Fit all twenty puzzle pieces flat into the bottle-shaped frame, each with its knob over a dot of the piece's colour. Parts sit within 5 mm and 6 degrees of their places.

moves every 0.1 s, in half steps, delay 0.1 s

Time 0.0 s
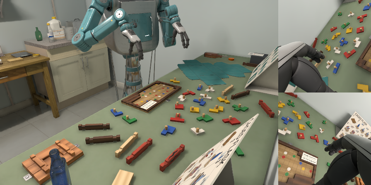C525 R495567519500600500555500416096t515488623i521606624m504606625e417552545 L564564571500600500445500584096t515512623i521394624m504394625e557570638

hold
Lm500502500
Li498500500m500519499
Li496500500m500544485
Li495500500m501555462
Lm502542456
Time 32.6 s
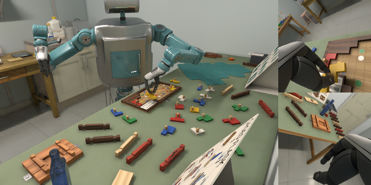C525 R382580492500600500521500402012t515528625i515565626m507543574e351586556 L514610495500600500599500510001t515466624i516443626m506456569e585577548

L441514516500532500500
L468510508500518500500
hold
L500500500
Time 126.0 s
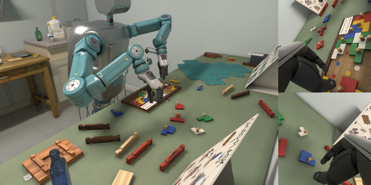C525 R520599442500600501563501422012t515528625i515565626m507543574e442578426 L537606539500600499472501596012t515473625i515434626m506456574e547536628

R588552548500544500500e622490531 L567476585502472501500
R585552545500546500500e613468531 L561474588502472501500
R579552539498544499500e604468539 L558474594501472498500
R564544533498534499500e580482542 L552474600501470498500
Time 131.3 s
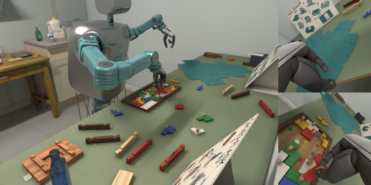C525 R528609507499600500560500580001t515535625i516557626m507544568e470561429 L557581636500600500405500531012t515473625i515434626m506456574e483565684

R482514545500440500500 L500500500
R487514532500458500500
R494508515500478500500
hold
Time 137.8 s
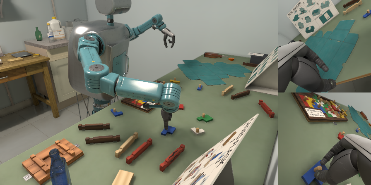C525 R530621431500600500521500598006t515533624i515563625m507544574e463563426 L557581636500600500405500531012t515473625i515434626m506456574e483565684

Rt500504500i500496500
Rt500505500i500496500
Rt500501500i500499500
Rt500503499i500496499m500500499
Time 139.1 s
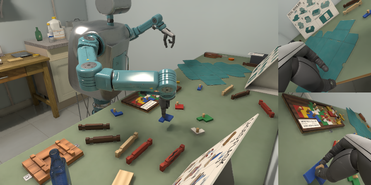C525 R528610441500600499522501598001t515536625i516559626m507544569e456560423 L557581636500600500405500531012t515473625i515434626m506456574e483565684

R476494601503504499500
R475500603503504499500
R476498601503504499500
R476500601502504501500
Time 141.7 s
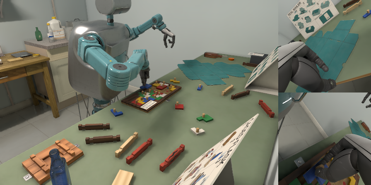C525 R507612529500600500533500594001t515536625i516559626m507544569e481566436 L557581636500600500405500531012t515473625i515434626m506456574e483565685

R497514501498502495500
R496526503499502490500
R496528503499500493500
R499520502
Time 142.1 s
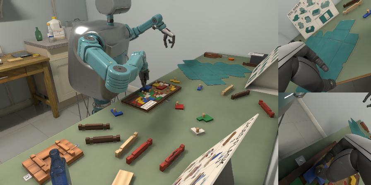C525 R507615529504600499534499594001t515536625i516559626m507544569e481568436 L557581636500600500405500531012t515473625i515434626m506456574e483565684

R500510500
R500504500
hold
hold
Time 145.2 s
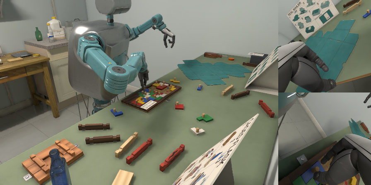C525 R506614527504600499532499595012t515528625i515566626m506543574e478568435 L557581636500600500405500531012t515473625i515434626m506456574e483565684

R446492415501472503500
R443498409500468504500
R443500409498468504500
R443500409499468502500
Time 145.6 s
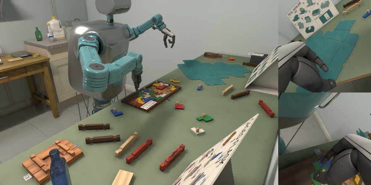C525 R496612511503600501513499599012t515528625i515566626m506543574e458561424 L557581636500600500405500531012t515473625i515434626m506456574e483565684

R441500408498468504500
R439502407498466504500
R441504408498466504500
R443506409498468504500
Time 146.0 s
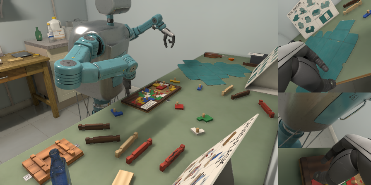C525 R483612492503600501489500599012t515528625i515566626m506543574e435556421 L557581636500600500405500531012t515473625i515434626m506456574e483565684

R445512410498470504500
R451518423498472504500
R461520442498478504500
R476516464498488504500
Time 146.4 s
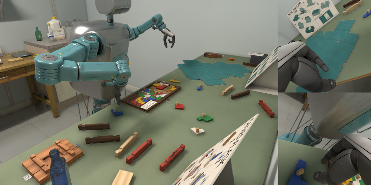C525 R472614474502600501468499595012t515528625i515566626m506543574e420551423 L557581636500600500405500531012t515473625i515434626m506456574e483565685

R491508484
hold
hold
R500504500t500502500i500498500
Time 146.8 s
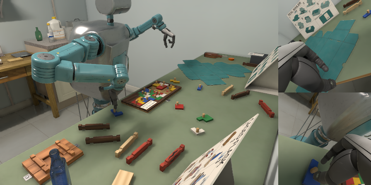C525 R469616469500600501463499593012t515528625i515566626m506543574e418551423 L557581636500600500405500531012t515473625i515434626m506456574e483565684

R499516502t500506500i501493500
R498526504t500506500
R499528502t500506500i501493500
R500524500t500506500i500493500
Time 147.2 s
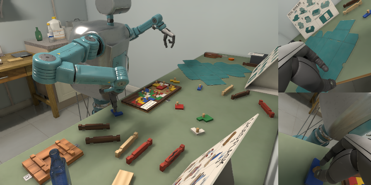C525 R468620470500600500463500593004t515533625i516560626m506543574e418551423 L557581636500600500405500531012t515473625i515434626m506456574e483565685

R500516500t500506500i500493500
R500506500t500503498i500496498
Rt500505498i501495497m500500497
hold
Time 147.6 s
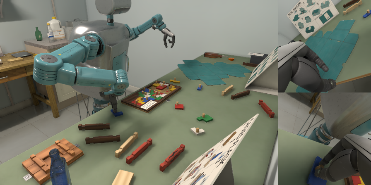C525 R468622470500600500463500593001t515534625i516558627m506543574e419552423 L557581636500600500405500531012t515473625i515434626m506456574e483565685

Rm500500497
R500500500500498500500t501504499m500500497
hold
R500494500
R500470500
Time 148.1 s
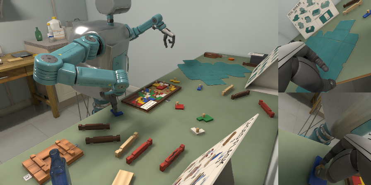C525 R468622470500600500463500593001t515535625i516558625m506544570e420552423 L557581636500600500405500531012t515473625i515434626m506456574e483565685

R503446504500502500500
R522446522500510500500
R544460540500520500500
R564474558500530500500
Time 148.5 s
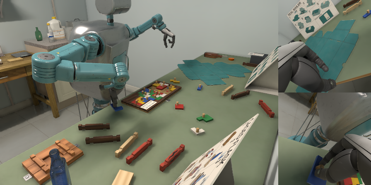C525 R470614471500600500465500594001t515535625i516558625m506544570e419551423 L557581636500600500405500531012t515473625i515434626m506456574e483565685

R574482568500534500500e573516488
R578488575500536500500e583514491
R580494574501536498500e589512496
R580498574501538498500
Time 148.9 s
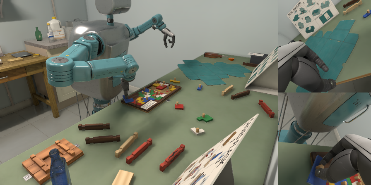C525 R485609485500600499488501599001t515535625i516558625m506544570e434554421 L557581636500600500405500531012t515473625i515434626m506456574e483564685

R580500574501538498500
R579500576501538498500
R579502576501536498500
R580502574501536498500
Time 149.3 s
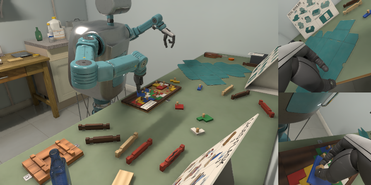C525 R504609503500600499518501598001t515535625i516558625m506544570e460558424 L557581636500600500405500531012t515473625i515434626m506456574e483565684

R580500574501538498500e595504539
R580500574501538498500e593502547
R580500574502538496500e589506554
R580504574501538498500e585510561
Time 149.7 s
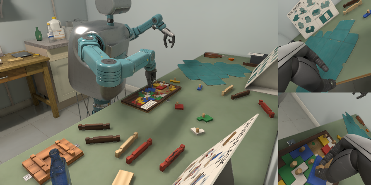C525 R518609516499600500541501591001t515535625i516558625m506544570e476559431 L557581636500600500405500531012t515473625i515434626m506456574e483565685

R580504574501538498500
R578506573499536497500t500505498m500500499
R574510568499534497500
R561514554501528498500
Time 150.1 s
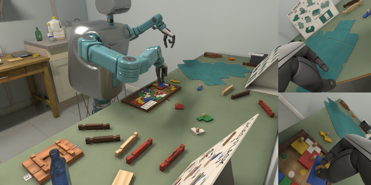C525 R535609532499600500563500577001t515535625i516558625m506544569e493561446 L557581636500600500405500531012t515473625i515434626m506456574e483565685

R545516539501520498500
R525512521499512497500
hold
hold
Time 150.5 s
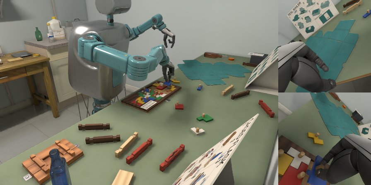C525 R545612541500600500575500567001t515535624i516558625m506544569e501564456 L557581636500600500405500531012t515473625i515434626m506456574e483565684

R499502497
hold
hold
R500502500
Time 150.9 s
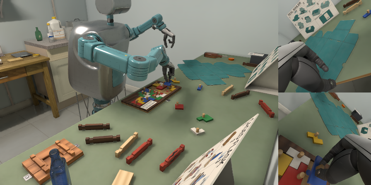C525 R545612541501600500575500566001t515535624i516558625m506544569e501564456 L557581636500600500405500531012t515473625i515434626m506456574e483565685

R500508500499500502500
R502512501498500504500
R502512501495500504500
R500510500495500504500
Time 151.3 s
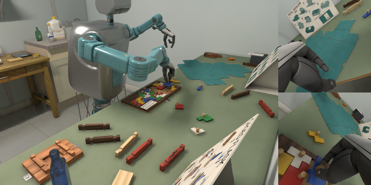C525 R545614541499600499575501566001t515535624i516558625m506544569e501565457 L557581636500600500405500531012t515473625i515434626m506456574e483565685

R500510500496500503500
R502512501
R502512501
R499512502
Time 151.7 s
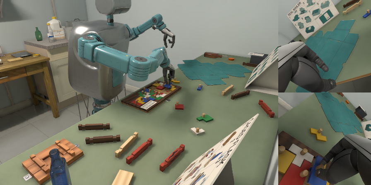C525 R545616541497600497575504566001t515535624i516558625m506544569e502565458 L557581636500600500405500531012t515473625i515434626m506456574e483565685

R497512501
R500512500
R500512500
R502510501e503498504
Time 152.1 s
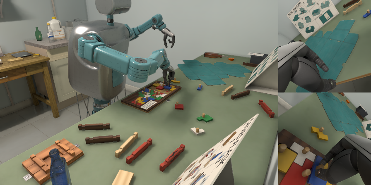C525 R545619541497600497575504566001t515535624i516558625m506544569e501567458 L557581636500600500405500531012t515473625i515434626m506456574e483565685

R501508503
R502504501
R500504500
hold
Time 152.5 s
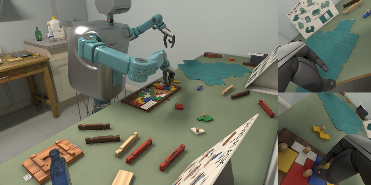C525 R545620541497600497575504566001t515535624i516558625m506544569e502567459 L557581636500600500405500531012t515473625i515434626m506456574e483565685

hold
hold
Rt500502500i501498500
Rt500501500i500499500
Rt500499500i500501500
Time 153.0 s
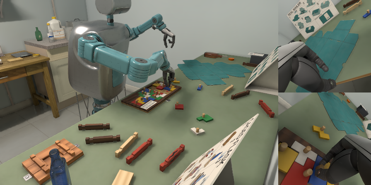C525 R545620541497600497575504566002t515534624i516558626m506544569e501567459 L557581636500600500405500531012t515473625i515434626m506456574e483565685

Rt500498500i499501500
Rt500498500i499502500
Rt500497500i499503500
Rt500495500i499506500m500500502
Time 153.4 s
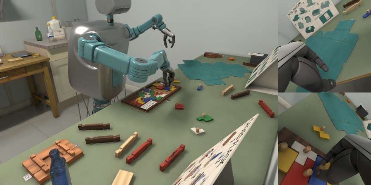C525 R545620541497600497575504566005t515532624i516560626m506544569e501567459 L557581636500600500405500531012t515473625i515434626m506456574e483565684

Rt500496500
Ri500504500m500499503
Rm500500502
Rm500500502
Rm500500502
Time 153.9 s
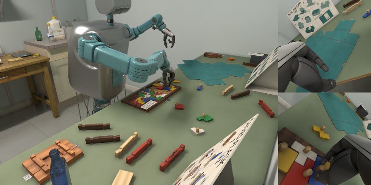C525 R545620541497600497575504566011t515528624i515565626m506543572e501567459 L557581636500600500405500531012t515473625i515434626m506456574e483565684

R500490500m500500502
R500468500
R513456501500504500500
R538464501500512500500
R566480500500520500500
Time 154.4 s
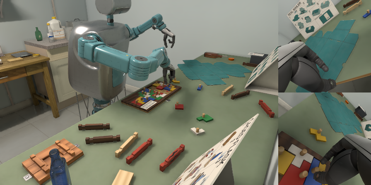C525 R546615541497600497575504565012t515528624i515566626m506543574e502564459 L557581636500600500405500531012t515473625i515434626m506456574e483565684

R582490500503526499500
R591494500502528496500
R594496499502528496500e523492549
R594500499501528498500e522490555
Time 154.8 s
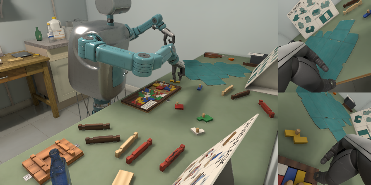C525 R562612541497600498586503552012t515528624i515566626m506543574e506563466 L557581636500600500405500531012t515473625i515434626m506456574e483565685

R594502499502530496500e521494562
R594506499500528496500
R591512500500528496500
R581516502500524496500
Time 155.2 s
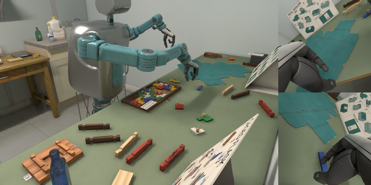C525 R582612541498600500594502533012t515528624i515566626m506543574e511561479 L557581636500600500405500531012t515473625i515434626m506456574e483564685

R564518501500518496500
R541516500499512497500
hold
R504502500
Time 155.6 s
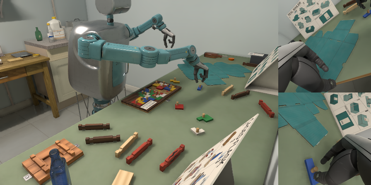C525 R596616541499600500598501519012t515528624i515566626m506543574e513562495 L557581636500600500405500531012t515473625i515434626m506456574e483564685

hold
hold
R500516500t500506500i500493500
R501528498
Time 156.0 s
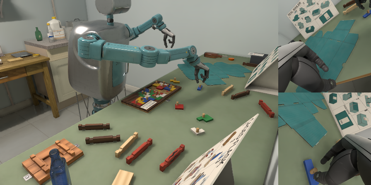C525 R596616541500600500598500519012t515528624i515566626m506543574e513562496 L557581636500600500405500531012t515473625i515434626m506456574e483564685

R500532500i500493500
R499524502t500505500i501493500
R499514502t500505500i501493500
R500506500t501501500i501496499
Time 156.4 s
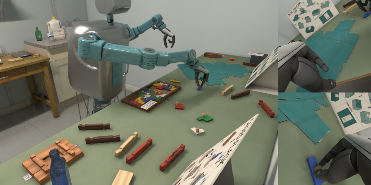C525 R596621541500600500598500519002t515534625i516559626m506543574e512565497 L557581636500600500405500531012t515473625i515434626m506456574e483564685

Rt501503498i501494497m500500498
Rt501504498m500500497
Rm500500497
Ri501496498m500500497
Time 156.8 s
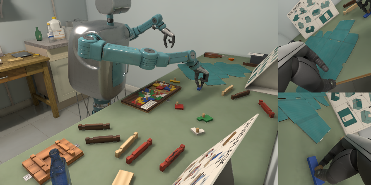C525 R596622541500600500598500519002t515533624i516556626m506543572e512566497 L557581636500600500405500531012t515473625i515434626m506456574e483564685

R500494500
R500470500
R496446498500498500500
R474446490500484500500t500504499m500500498e503474437
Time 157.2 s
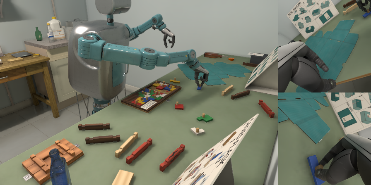C525 R596620541500600500598500519002t515534624i516557626m507544570e512565496 L557581636500600500405500531012t515473625i515434626m506456574e483564685

R446460482500466500500e492486402
R421474473500448500500e480498384
R406480468502438501500e470504385
R399490467501434503500
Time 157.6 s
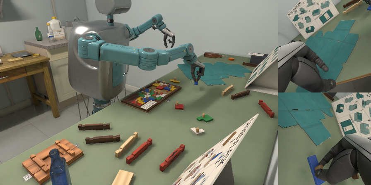C525 R587611538501600500592499540002t515534624i516557626m507544568e511561479 L557581636500600500405500531012t515473625i515434626m506456574e483565684

R399496467499434502500
R399498467499434502500
R399500467501432503500
R399502467501432503500
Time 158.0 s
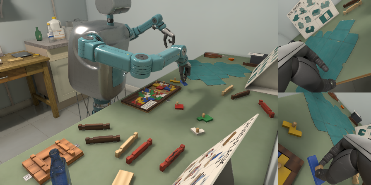C525 R565609531501600499563500577002t515534624i516557626m507544568e502563459 L557581636500600500405500531012t515473625i515434626m506456574e483564685

R401504468499434502500
R409506470499440502500
R422508475501448503500
R444510481501462503500
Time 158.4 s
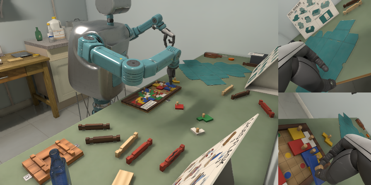C525 R543610524501600500517500598002t515534624i516557626m507544568e493567447 L557581636500600500405500531012t515473625i515434626m506456574e483564685

R464512487499474502500e490502490
R481520494e496502495
R494528499499496502500
R500530500
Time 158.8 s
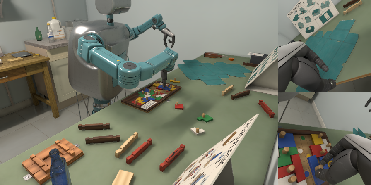C525 R536612522501600500502500600002t515534624i516557626m507544568e491568445 L557581636500600500405500531012t515473625i515434626m506456574e483564685

R500526500
R500516500t501504499i500496499
hold
hold
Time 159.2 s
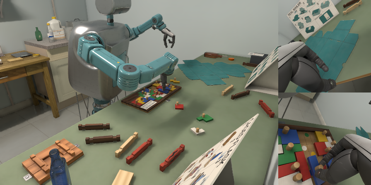C525 R536617522500600499502501600002t515534624i516557626m507544568e491570446 L557581636500600500405500531012t515473625i515434626m506456574e483565685

hold
R500502500
R502506501497500501500
R502510501496500503500
